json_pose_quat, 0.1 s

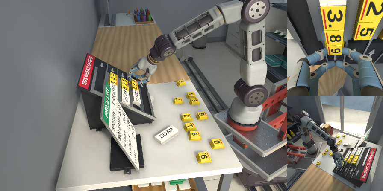R 821 -310 102, 38 -52 -77, 75 -31 58, 31, tips 18 -24 146, 18 23 146, -18 7 141, -18 -8 142. Base. Camera 1222 576 629, -38 -75 -55, -88 47 -4
{"arm": {"position": [0.821, -0.310, 0.102], "rotation": [0.341, 0.807, 0.481, 0.031], "gripper": 0.031, "thumb": [0.018, -0.024, 0.146], "index": [0.018, 0.023, 0.146], "middle": [-0.018, 0.007, 0.141], "ring": [-0.018, -0.008, 0.142]}, "base": [0.000, 0.000, 0.000]}

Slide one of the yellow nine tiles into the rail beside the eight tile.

{"arm": {"position": [0.827, -0.295, 0.101], "rotation": [0.340, 0.808, 0.480, 0.031], "gripper": 0.016, "thumb": [0.018, -0.011, 0.142], "index": [0.018, 0.006, 0.141], "ring": [-0.018, -0.007, 0.141]}}
